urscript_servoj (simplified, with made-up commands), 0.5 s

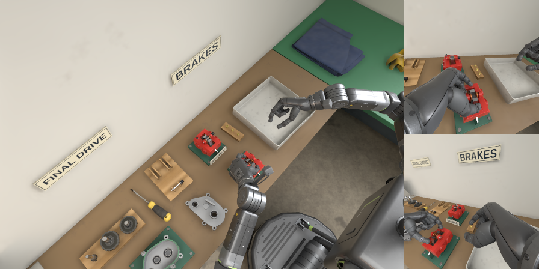R joints 49 63 -39 123 -108 44 -123, 474 -148 995, 6 70 -71, 98 9 18, 11, tips 15 28 124, 15 65 125, 6 44 75, -10 40 66, -22 39 60. L joints 52 40 -55 124 41 -60 87, 455 10 919, -1 -70 -71, -100 1 0, 31, tips 15 -15 125, 15 -78 125, 7 -43 74, -10 -42 64, -22 -40 58. Torso joints 246. Base. Camera 310 411 1904, 32 -33 -89, -73 -69 -1
right: servoj([0.8577, 1.1058, -0.6792, 2.1384, -1.8766, 0.7758, -2.1547])
right: rq_move(225)
right: set_thumb([0.015, 0.028, 0.124])
right: set_index([0.015, 0.065, 0.125])
right: set_middle([0.006, 0.044, 0.075])
right: set_ring([-0.010, 0.040, 0.066])
right: set_little([-0.022, 0.039, 0.060])
left: servoj([0.9142, 0.7020, -0.9686, 2.1588, 0.7158, -1.0395, 1.5165])
left: rq_move(174)
left: set_thumb([0.015, -0.015, 0.125])
left: set_index([0.015, -0.078, 0.125])
left: set_middle([0.007, -0.043, 0.074])
left: set_ring([-0.010, -0.042, 0.064])
left: set_little([-0.022, -0.040, 0.058])
set_torso([0.246])
set_base([0.000, 0.000, 0.0000])

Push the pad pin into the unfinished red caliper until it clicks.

right: servoj([0.8658, 1.0817, -0.6895, 2.1311, -1.8934, 0.7913, -2.1402])
right: set_middle([0.006, 0.043, 0.075])
right: set_ring([-0.010, 0.040, 0.067])
right: set_little([-0.021, 0.039, 0.059])
left: servoj([0.9459, 1.0072, -0.8620, 2.1679, 1.0615, -0.8806, 1.2932])
left: set_index([0.015, -0.079, 0.125])
left: set_ring([-0.010, -0.041, 0.065])
left: set_little([-0.021, -0.039, 0.059])
set_torso([0.247])
set_base([0.000, 0.000, -0.0001])
